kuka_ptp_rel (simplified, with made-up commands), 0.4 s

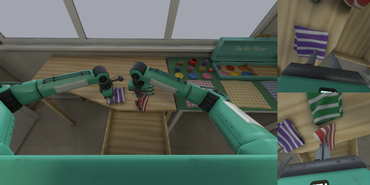R joints 57 15 -69 96 58 -103 79, 544 -1 826, 1 -1 -100, -14 -99 1, 4. L joints 68 43 -85 105 73 -78 -20, 547 170 800, 1 -11 -99, -99 -13 0, 44. Torso joints 611. Base. Head 0 52. Camera 131 1 1395, 61 0 -79, 0 -100 0

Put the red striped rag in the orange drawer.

R: PTP_REL {A1 5.65, A2 2.73, A3 -3.01, A4 3.74, A5 6.31, A6 0.53, A7 2.97}
R: GRIP(0.0)
